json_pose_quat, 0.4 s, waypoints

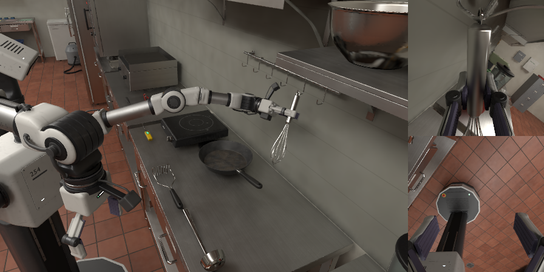R 563 -247 413, 0 0 -100, 0 -100 0, 96. L 867 467 401, 90 -43 9, -41 -73 54, 18. Camera 884 -519 851, -31 81 -51, 93 36 1
{"right": {"position": [0.563, -0.247, 0.413], "rotation": [0.000, 1.000, 0.000, -0.001], "gripper": 0.096}, "left": {"position": [0.867, 0.467, 0.401], "rotation": [0.364, 0.672, 0.042, 0.643], "gripper": 0.018}}

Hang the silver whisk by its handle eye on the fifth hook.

{"right": {"position": [0.564, -0.247, 0.413]}, "left": {"position": [0.877, 0.487, 0.390], "rotation": [0.250, 0.689, -0.024, 0.680], "gripper": 0.000}}
